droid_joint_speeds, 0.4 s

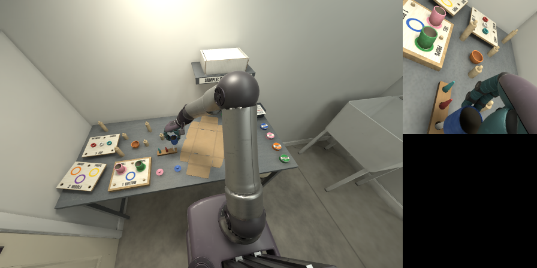R joints -3 36 13 99 45 35 -96, 520 219 151, 0 0 -100, 27 96 0, 33, tips 15 22 124, 24 70 125, 6 70 125, -10 43 56, -22 42 51. Torso joints 725. Base. Camera 18 141 785, 62 -11 -78, -17 -98 0

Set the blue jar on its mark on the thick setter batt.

[-0.55, 0.05, 0.04, -0.09, -0.06, -0.10, 0.20, 0.81, 0.000, 0.000, 0.000, 0.000, 0.000, 0.000, 0.000, 0.000, 0.000, 0.000, 0.000, 0.000, 0.000, 0.000, 0.000, 0.000, 0.000, 0.000, 0.000]
